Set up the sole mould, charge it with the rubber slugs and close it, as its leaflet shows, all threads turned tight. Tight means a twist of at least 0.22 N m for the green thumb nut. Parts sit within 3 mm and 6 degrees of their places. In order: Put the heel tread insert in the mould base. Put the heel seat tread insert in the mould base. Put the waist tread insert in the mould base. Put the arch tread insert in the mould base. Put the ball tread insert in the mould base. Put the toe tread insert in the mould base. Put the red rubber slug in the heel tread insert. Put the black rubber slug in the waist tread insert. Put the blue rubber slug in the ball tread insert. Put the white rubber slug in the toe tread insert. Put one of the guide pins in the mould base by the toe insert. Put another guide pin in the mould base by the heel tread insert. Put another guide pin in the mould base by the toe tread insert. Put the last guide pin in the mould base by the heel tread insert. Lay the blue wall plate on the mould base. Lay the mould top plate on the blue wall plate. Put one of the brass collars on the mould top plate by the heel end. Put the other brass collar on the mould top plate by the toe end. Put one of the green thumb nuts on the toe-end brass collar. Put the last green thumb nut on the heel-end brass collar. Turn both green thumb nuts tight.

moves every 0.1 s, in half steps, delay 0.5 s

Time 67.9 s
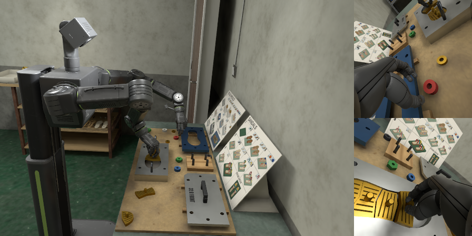C521 R480660536503600500592497461004t513531604i520547605m505547605r491535547l482535542e469569489 L513662617500600500472500596038t512486604i520435605m505435605r492466555l482467550e441590650

R498500500i500502500m500502500r500499500
Rt500499500i500502500m500503500
Rt500498500i500503500m500503500
Rt500497500i500503500m500503500
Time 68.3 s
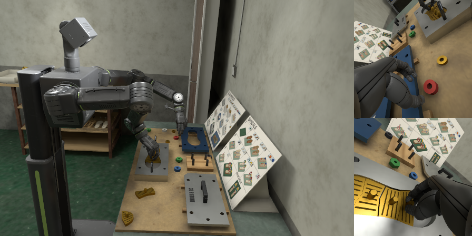C521 R480663537504600499592496461004t513531604i520547606m505547605r491536547l482535542e470571490 L513662617500600500472500596038t512486604i520435605m505435605r492466555l482467550e441590650

Rt500498500
Ri500503500m500502500r500500502l500500501
Rr500499503l500499502
Rt500499501r500499506l501498505
Rt500498501l500499503
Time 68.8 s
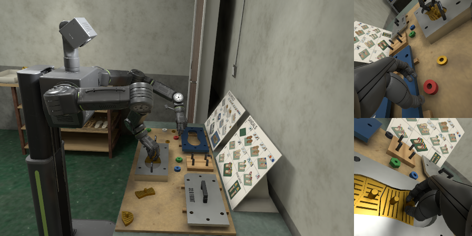C521 R480663537504600499592496461009t513529604i520550605m505551605r491535547l482535542e470572491 L513662617500600500472500596038t512486604i520435605m505435605r492466555l482467550e441591650

Rm501500500
Rr500500502l500500501
Rr500500502
Rl500500501
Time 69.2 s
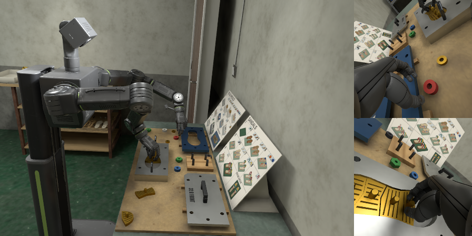C521 R480663537504600499592496461014t513527604i520553605m505553605r492534549l482534544e470572491 L513662617500600500472500596038t512486604i520435605m505435605r492466555l482467550e441591650

Rt500499500l500500501
Rl500500501
Rl500500501
R498500496t500499500l501500501
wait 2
Rl500500501
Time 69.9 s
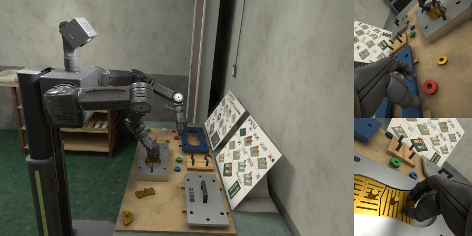C521 R480663537504600499592496461016t512525604i520554606m506553605r492534555l482533548e470572491 L513662617500600500472500596038t512486604i520435605m505435605r492466555l482467550e441591650

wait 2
R498474496500498500500
R498444490500494500500e490438492
R499406472498484502500e479394468
R497386448498472502500e466376431
R496400410498464504500e455392381
R495432374498460504500r500500501e446428335
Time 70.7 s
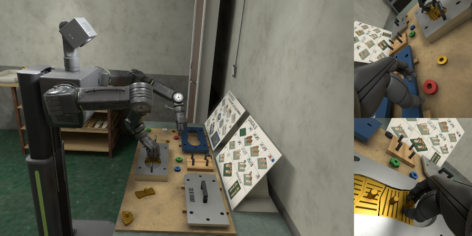C521 R480663537504600500592496461016t513525604i520554606m506553605r492534555l482533550e470572490 L513662617500600500472500596038t512486604i520435605m505435605r492466555l482467550e441591650

R493466348498460504500e434470304
R492488338500460504500e411520274
R492510338500460504500e383568263
R489528342500460504500e349608269
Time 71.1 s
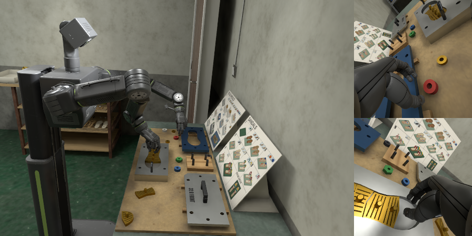C521 R480649532503600499595497470016t513525604i520554606m506553605r492534555l482533550e467558486 L513662617500600500472500596038t512486604i520435605m505435605r492466555l482467550e441591650

R489556350500460504500e334632308
R491576360498462502500e333630352
R493580382498466502500e362608407
R496570406498474500500e395580444
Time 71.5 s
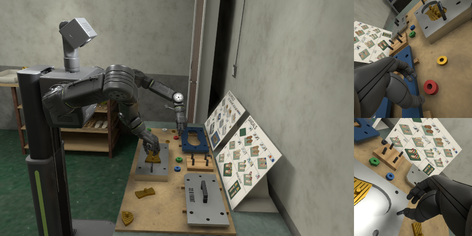C521 R480643508501600499600499493016t513525604i520554606m506553605r492534556l482533550e457550455 L513662617500600500472500596038t512486604i520435605m505435605r492466555l482467550e441591650

R497546440498484500500
hold
R498506490
R498500500500498500500
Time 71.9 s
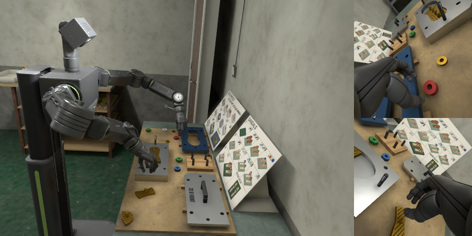C521 R479652484499600500599501516016t513525604i520554606m506553605r492534556l482533550e431569421 L513661617500600500472500596038t512486604i520435605m505435605r492466555l482467550e441591650

hold
hold
hold
R494516512
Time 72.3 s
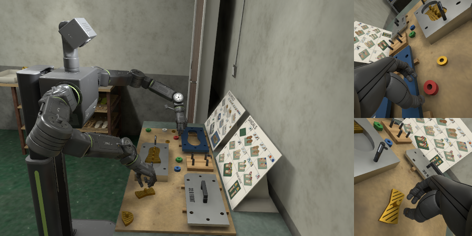C521 R478659474499600499597502525016t513525604i520554606m506553605r492534556l482533550e418579414 L513661617500600500472500596038t512486604i520435605m505435605r492466555l482467550e441591650

R491532524e532516511 Le500502498
R491548526e536528515
R494548518t500502500i500496500m500497500e528532513
R496536508t500504500i500494500m500495500
Rt500504500m500495500
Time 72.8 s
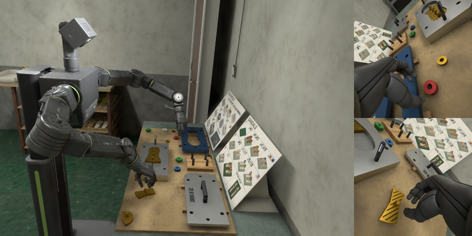C521 R478659474498600499597502526016t513525604i520554606m506553605r492534556l482533550e417580414 L513661617500600500472500596038t512486604i520435605m505435605r492466555l482467550e441591650

Rt500504500i499494500m500494500
Rt500504500i499498500m499500500
Rt500502500
Rt500504499i499497499m500497499r500500499
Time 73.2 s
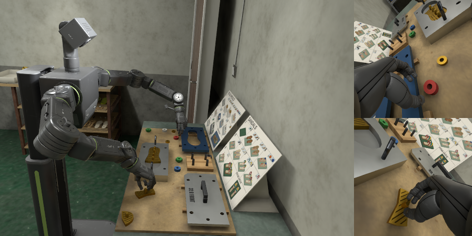C521 R478666477498600499597502526016t513525604i520553606m506553605r492534556l482533550e422583416 L513662617500600500472500596038t512486604i520435605m505435605r492466555l482467550e441591650

Rt501508497i499494498m500494498r500500498l500500498
R498496500t501506498i499495498m500495498r500500497
R498478506500502500500t501507497l501500498
R500452514500506500500t501508497i499496498r500500498l501501498e492498498
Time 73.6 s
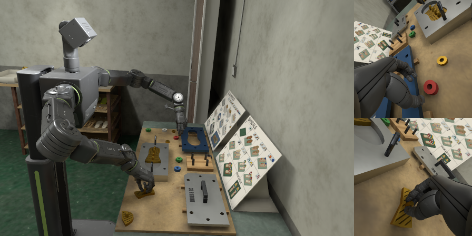C521 R477668478498600499596502526007t513529605i520548606m505548606r492534556l482533550e423584416 L513661617500600500472500596038t512486604i520435605m505435605r492466555l482467550e441591650

R501420536500512500500t501509497i499495498r500500498e508490504
R501394558500520500500r500500498l500500498
R502384582500524500500t501510497i499494498m500496498r500500498l500500498
R504390598500528500500t501511497m500495498r500500498e597460552
R507412618500530500500r500500498l500500498e634448587
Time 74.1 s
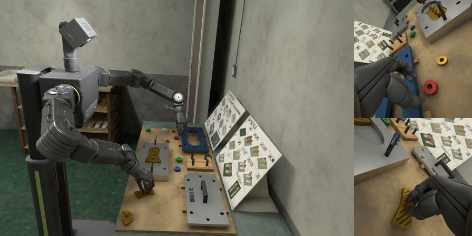C521 R477668478498600499597502526005t513529604i520547606m505547605r492534553l482533548e423584416 L513662617500600500472500596038t512486604i520435605m505435605r492466555l482467550e441591650

R507438632500530500500r500501498e653434623
R509466644500530500500l500501498e658422666
R507492646500528500500e640416691
R505532628498528500500e614436701
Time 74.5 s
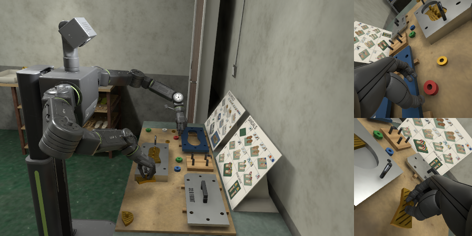C521 R478653486498600499599502517005t513530604i520547605m505547605r492534551l482534546e426582417 L513661617500600500472500596038t512486604i520435605m505435605r492466555l482467550e441591650

R504568604500528498500r500501499e584468690
R502584570500526498500e557492659
R499580542502520498500e535512615
R500552518
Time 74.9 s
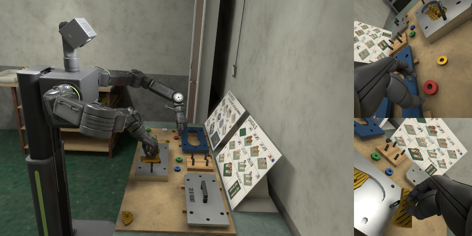C521 R480641506498600500600502500004t513530604i520547606m505547605r492534549l482534544e449572435 L513662617500600500472500596038t512486604i520435605m505435605r492466555l482467550e441591650

R498526506
hold
R496500498500500500500
hold
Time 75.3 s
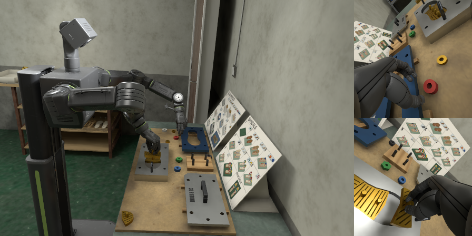C521 R481650525498600499599502483004t513530604i520547606m505547605r492535548l482535543e465565466 L513662617500600500472500596038t512486604i520435605m505435605r492466555l482467550e441591650

hold
R496500498498498496500
R496506496496494492500
R496514496
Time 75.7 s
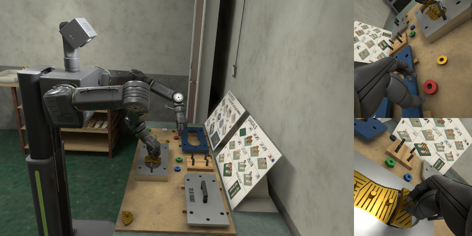C521 R481657528498600500598502478004t513530604i520547606m505547605r492535548l482535543e468566474 L513662617500600500472500596038t512486604i520435605m505435605r492466555l482467550e441591650

R496522498
R498524498
R498522500
R496516500m499494497r499501499
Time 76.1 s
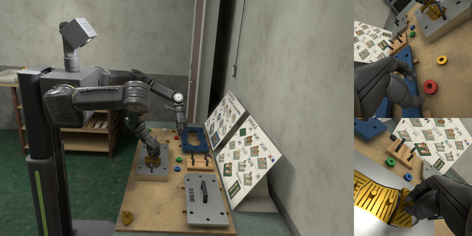C521 R481657528498600499598502479004t513530604i520547606m505547605r492535548l482535543e468567474 L513662617500600500472500596038t512486604i520435605m505435605r492466555l482467550e441591650

R496512500t501507498i499494498m499495498
Rt500502499i500498499m500498499r500500499
R498504498t500499500i500501500m501501500r501499501
Ri500502500m501502500
